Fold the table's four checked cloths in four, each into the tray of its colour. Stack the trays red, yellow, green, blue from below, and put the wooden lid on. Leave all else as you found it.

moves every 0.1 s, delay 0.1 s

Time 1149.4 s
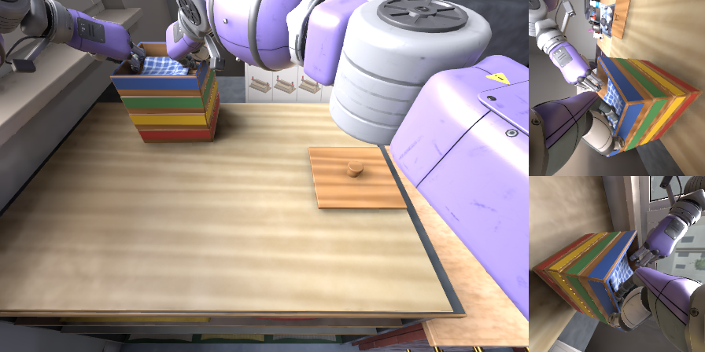C550 R465561389520566572402514515012t514533624i524559626m506559625r490542557e528525298 L421561389485567573401490490011t513466624i525440626m503440625r489457557e400532282 E500550

Ri500501500r500499505 Li499499500m502499500r501501505
R500500500r500499505 Li499501500r501501505
Rr500499504
Lr500501502
hold
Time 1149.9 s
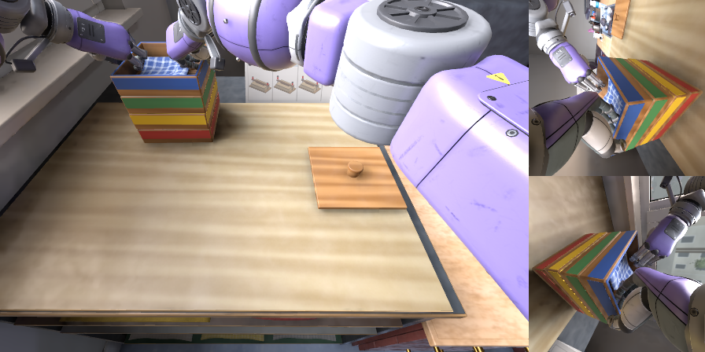C550 R465561389520566572402514515019t515530624i524563626m506563625r490540565e528525298 L421561389485567573401490490018t515470624i524437625m506436625r490459565e400532282 E500550

Lr500500501
R500498500 L500498500
R500495500501500501500 L501496499499500500500
R500491500 L501492499
R500488500 L501488500
R499486499 L500486500
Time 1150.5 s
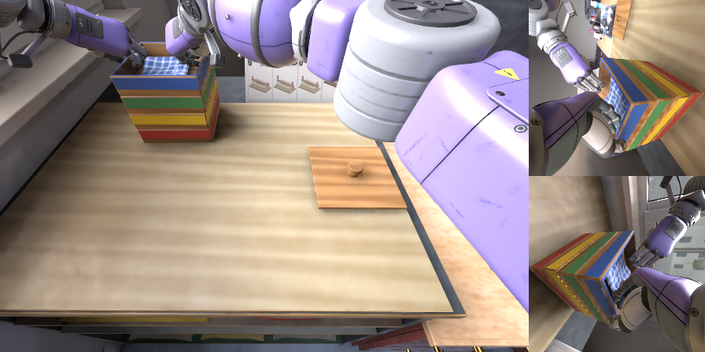C550 R465559389520566573402513515019t515530624i524563626m506563625r490540566e529524298 L421560389485567573401490490018t515470624i524437625m506436625r490459566e400532282 E500550

R499486499 L500486500
R501486498t500495500i500506500m500506500 L501487498t500507500i500493500m501494500
R503487495t500489500i500512500m500511500 L502486495t500512500i500488500m501488500
R507486488t500487500i500513500m500513500 L504485488t500513500i500487500m500487500
R511485479i500509500 L507485479
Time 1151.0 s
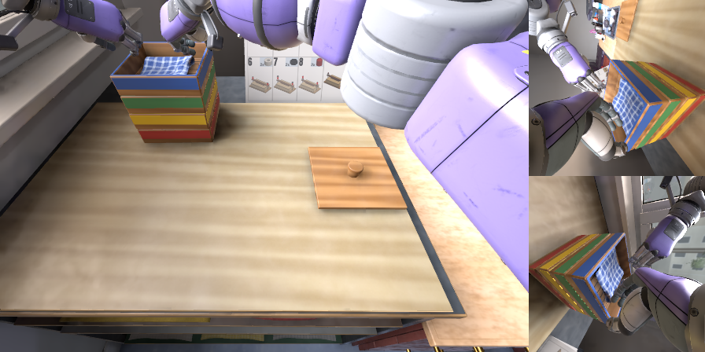C550 R466552388520566573402513515033t515523624i524571626m506571625r490540566e530520298 L422552388485567573401490490034t515478624i524429625m507429625r490459566e400529282 E500550

R516487474t500499500i500501500m500501500 L510488473
R518491473499500501500t500497500i500503500m500503500 L512491473499499499500
R521496474498502503500t500497500i500503500m500503500e540488499 L514495476497497498500e486495482
R524498478497505506500 L517498480496493495500e490492488
R528500480497506509500 L521499482495491494500e493495490
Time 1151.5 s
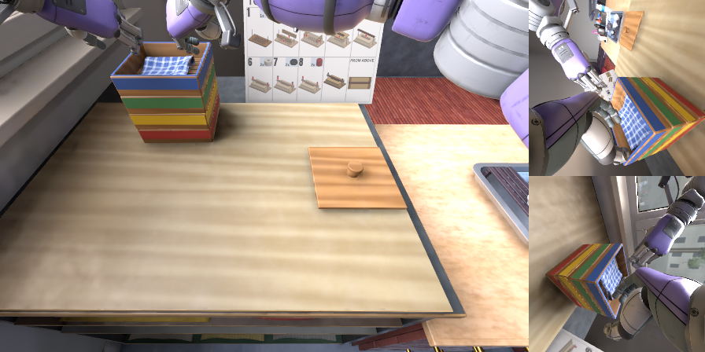C550 R475547375519567572402510517048t515516624i524578626m506578625r490540566e550514299 L428547375484569571401491487046t515484624i524423625m506423625r490459566e391527273 E500550

R533501481496507510500 L526500483494490493500e497497496
R538501482496507510500 L530500484494490493500e500496500
R543502482496507509500 L534502484493489493500e502495502
R545501483497506509500 L537501485494490492500
R548502483497507509500 L540503486494490492500
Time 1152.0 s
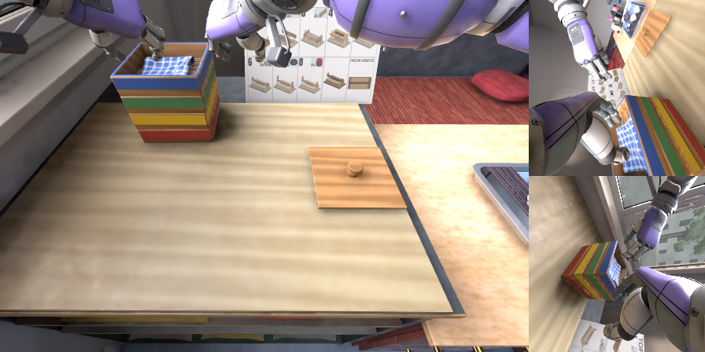C550 R491547366516573566404496527050t515515624i524579626m506579625r490540566e573514295 L440547367481577561404499471046t515484624i524423625m506423625r490459566e390524271 E500550

R550503484496507509500 L541504487494490493500
R553503484496507509500 L544503487494489493500
R552503485497506509500e545509469 L544503488494489493500e516493517
R553503484497507510500e545508463 L546503488494489493500
R552502484496507510500 L545503488494490493500
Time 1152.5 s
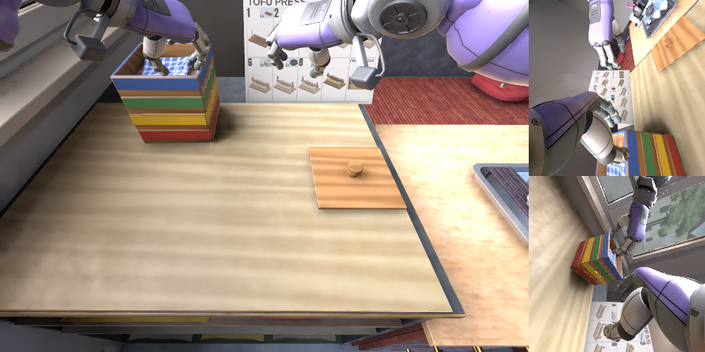C550 R519549356510579561410481540050t515515624i524579626m506579625r490540566e598520282 L464549359481586548413508451046t515484624i524423625m506423625r490459566e395522277 E500550

R552503484496507509500 L545504489494490492500
R550504485497506509500 L544505489494489492500
R547503485497506509500 L542505490494489493500
R544503484497507509500 L540505491494490493500
R541503484497507509500 L538505491495490494500e527498517
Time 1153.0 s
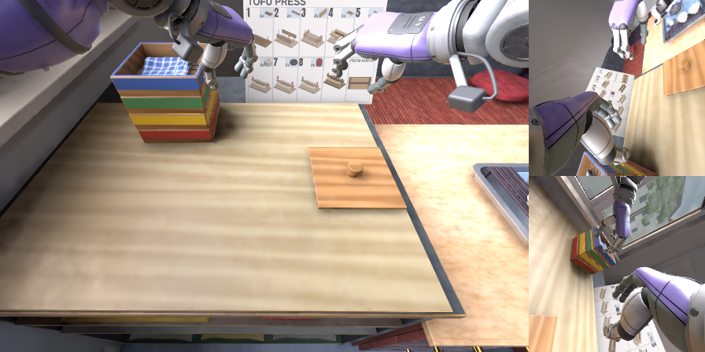C550 R545550347503583555420468551050t515515624i524579626m506579625r490540566e616525261 L487552352484592535425512435046t515484624i524423625m506423625r490459566e407521288 E500550

R537503484497506508500 L536506491495491494500e527496515
R536504484497505507500 L535507491496493495500
R534504484497505507500 L533508492497494496500
R534505484497505507500 L533511492497495496500
R533505484498504506500 L533513492497495496500
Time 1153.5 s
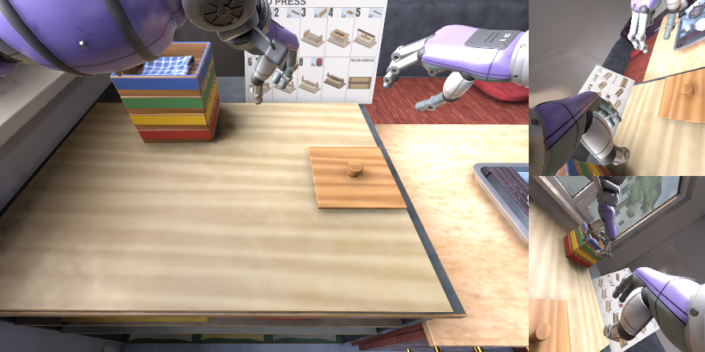C550 R563552338496586552431460561050t515515624i524579626m506579625r490540566e624527241 L505556347489596526436513424046t515484624i524423625m506423625r490459566e421521295 E500550

R532506484498504506500 L533515492497494496500
R531506485498504506500 L532515493497494496500
R531506485498505507500 L531517493497495496500e527506507
R531506484498505507500e501502470 L532519493497495496500
R529506484498504506500e500503473 L532519493497494497500
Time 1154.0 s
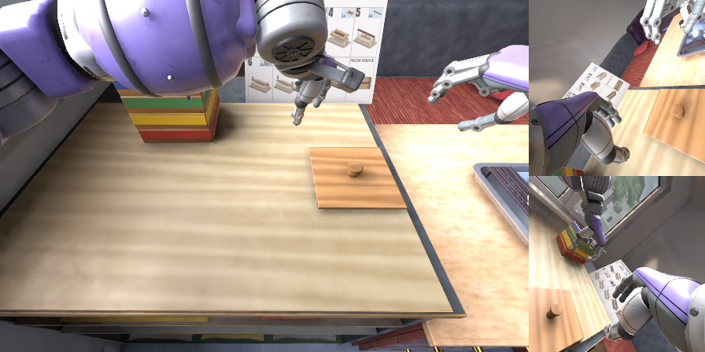C550 R580555330490586549442455567050t515515624i524579626m506579625r490540566e626528223 L522564343493598519445512418046t515484624i524423625m506423625r490459566e436525300 E500550

R528507485497504506500e500504475 L531521494497494497500
R529507485497505506500e499504476 L531521494497494496500
R528508484498505506500 L530524494497495496500
R526508484498504507500 L530524495497495496500
R525508485498504507500 L530524495497494496500
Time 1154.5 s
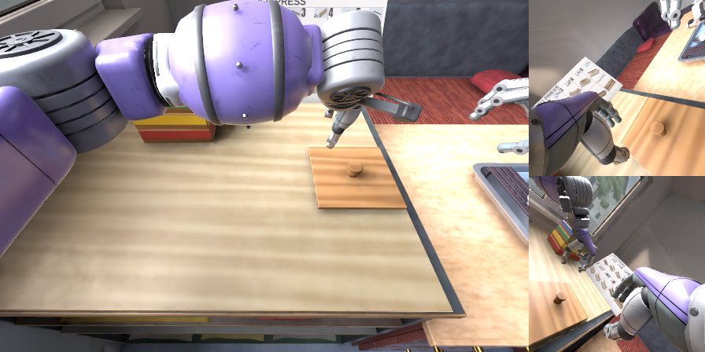C550 R592558322485587547451452573050t515515624i524579626m506579625r490540566e625530210 L537574340497599513453510412046t515484624i524423625m506423625r490459566e451531302 E500550

R525508485498505506500 L530525496497494496500
R521507487498504505500 L526523497498495496500
R516506489498503505500 L520518497498496497500
R510504493 L512511498
L506505499500499499500
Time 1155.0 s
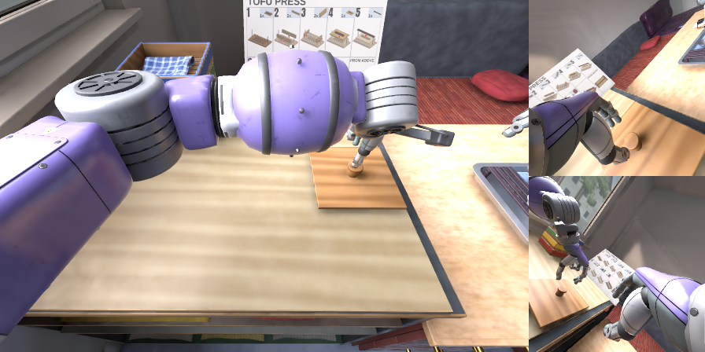C550 R603562315479586546462449577050t515515624i524579626m506579625r490540566e623533202 L551585338502600508462508408046t515484624i524423625m506423625r490459566e465539300 E500550

hold
hold
hold
L500501500
L500504500
L500506500
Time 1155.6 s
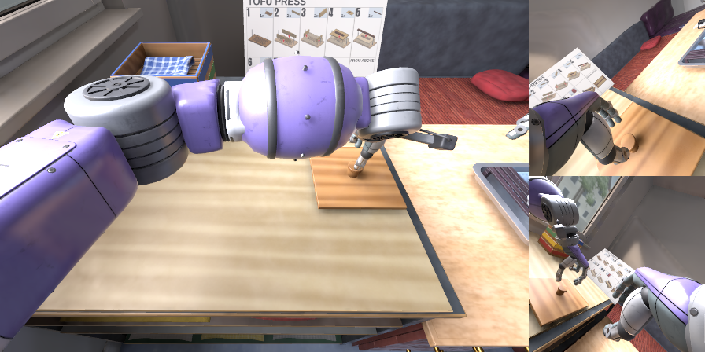C550 R605563314478586546463449578050t515515624i524579626m506579625r490540566e623533201 L553587337503600508463509407046t515484624i524423625m506423625r490459566e466540300 E500550

L501506500e501499500
L501506500
L501506501
L500506501
L500506500
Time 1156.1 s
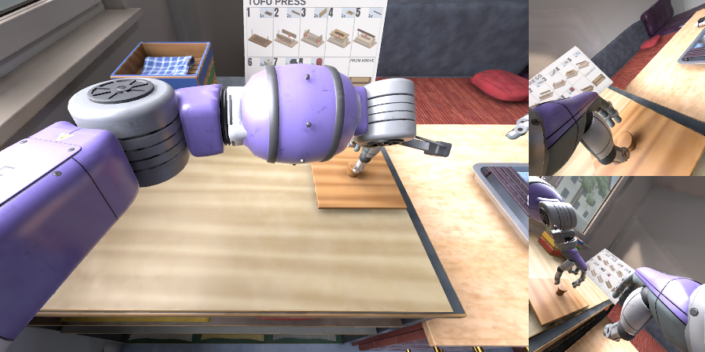C550 R605562314478586546463449578050t515515624i524579626m506579625r490540566e623533201 L553590338503600508463509407046t515484624i524423625m506423625r490459566e467541300 E500550

L500506500
L501506500
L501506500
L500506500
L500506500
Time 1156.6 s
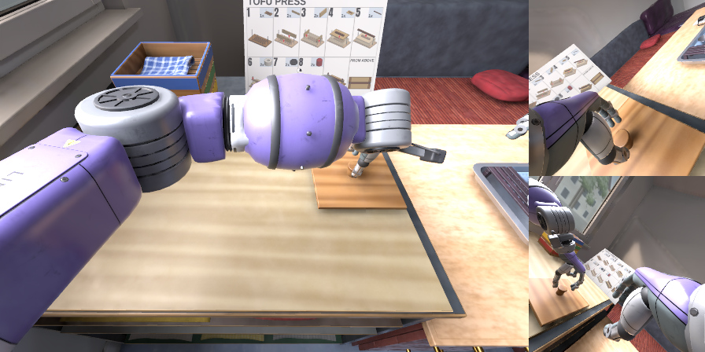C550 R605563314478586546463449578050t515515624i524579626m506579625r490540566e623533201 L553593338503600508463509407046t515484624i524423625m506423625r490459566e467543299 E500550

L500506500
L500506500
L500506500
L500506500
L500505500
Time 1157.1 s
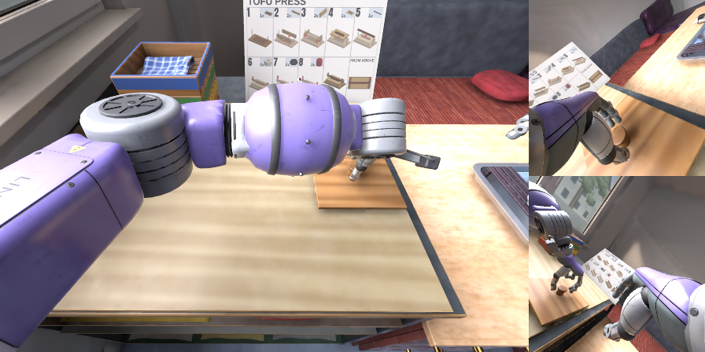C550 R605562314478586546463449578050t515515624i524579626m506579625r490540566e623533201 L553596338503600508463509407046t515484624i524423625m506423625r490459566e467544299 E500550

L500505500
hold
L500502500
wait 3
Lt500494500i500505500m500504500
hold
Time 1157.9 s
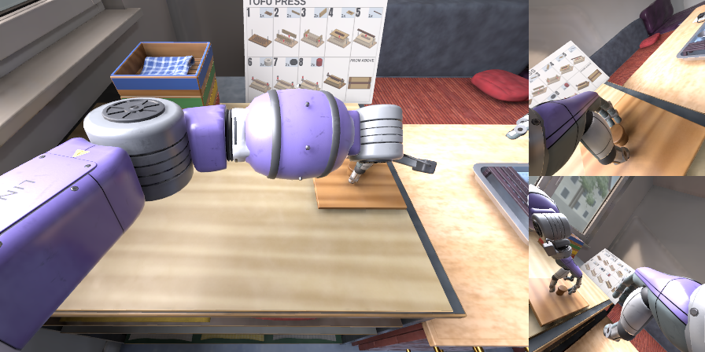C550 R605562314478586546463449578050t515515624i524579626m506579625r490540566e623533201 L553598338503600508463509407046t515484624i524423625m506423625r490459566e467546299 E500550

Lm500504500
Lt500496500i500504500m500504500
Lt500497500i500504500m500504500
Lt500497500i500504500m500504500
Lt500497500i500504500m500504500
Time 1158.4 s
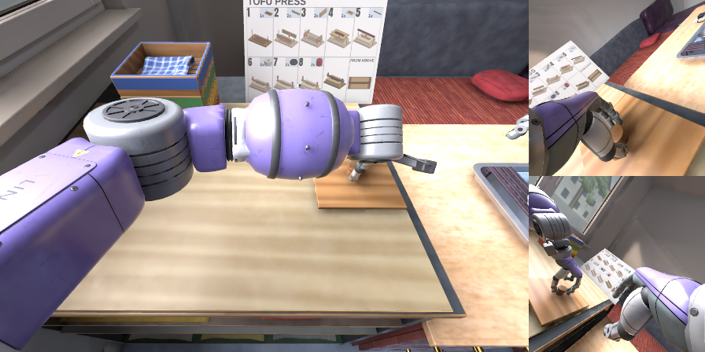C550 R605562314478586546463449578050t515515624i524579626m506579625r490540566e623533201 L553598338503600508463509407032t515477624i524430625m506429625r490459566e467546299 E500550

Lt500497500i500504500m500504500
Lt500497500i500504500m500504500
Lt500496500i500504500m500504500
Lt500501500i500504500m500504500
Lt500502500i500499500m500504500
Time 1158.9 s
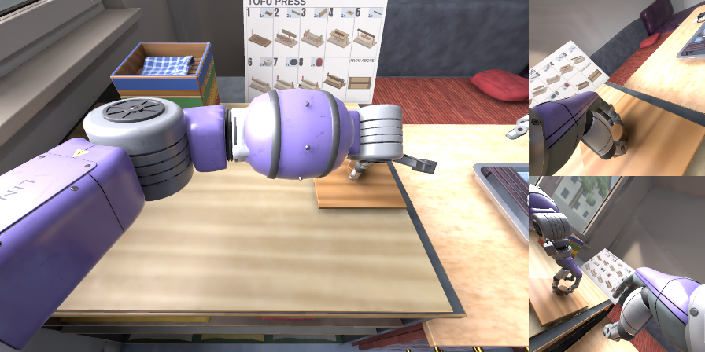C550 R605562314478586546463449578050t515515624i524579626m506579625r490540566e623533201 L553598338503600508463509407023t515474624i524435625m506435625r490459566e467546299 E500550

Lt500497500i500501500m501500500
Lt501488497i499505498m500503498r500500498
Lt501483496i499508498m500505498r500500497
Lt501487497i499507498
Lt501487497i499507498m500507498r500500497
Lt501487496r500500497
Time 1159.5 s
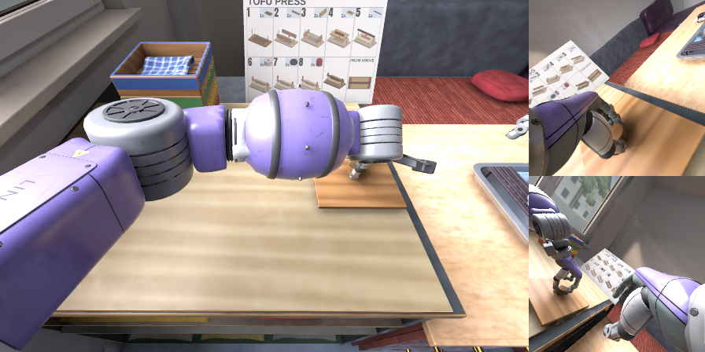C550 R605562314478586546463449578050t515515624i524579626m506579625r490540566e623533201 L553598338503600508463509407019t515471624i524437625m506437625r490459563e467546299 E500550

Lt501486496i499508498
Lr500500497
Lt501485496m500507497
Lr500499497
Lr500499497
Lt502484495i498508497
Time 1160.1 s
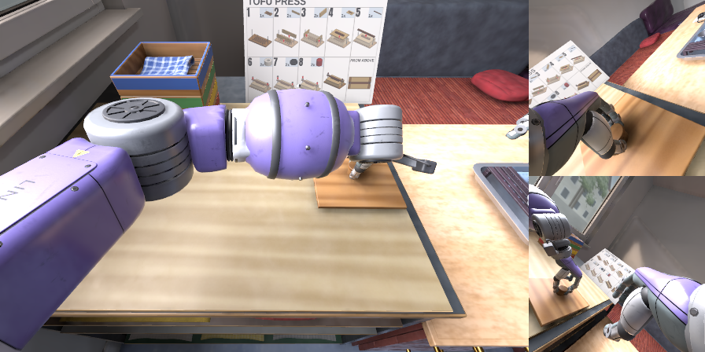C550 R605563314478586546463449578050t515515624i524579626m506579625r490540566e623533201 L553598338503600508463509407019t515471624i524437625m507437625r490459558e467546299 E500550

Lr500499498
L500499500t502483495i498509497m499508497
Lr499499499
Lt502483495
Lt502482494m500508496
hold
L500499500t502481494i498510497
L500498500
L500496500
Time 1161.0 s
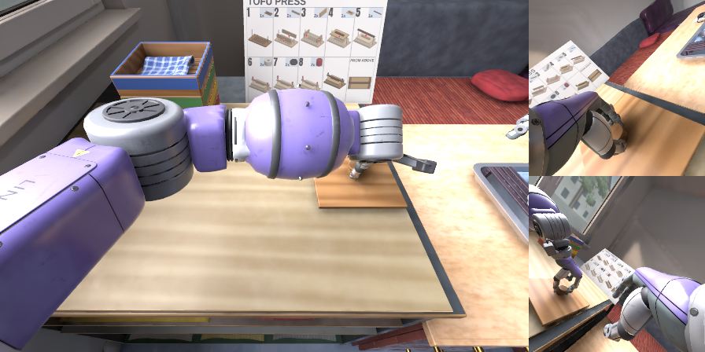C550 R605563314478586546463449578050t515515624i524579626m506579625r490540566e623533201 L553598338503600508463509407019t515471624i524437625m506437624r489457556e467546299 E500550

L500493500
L500491500
L500489500
L500487500
L499485500
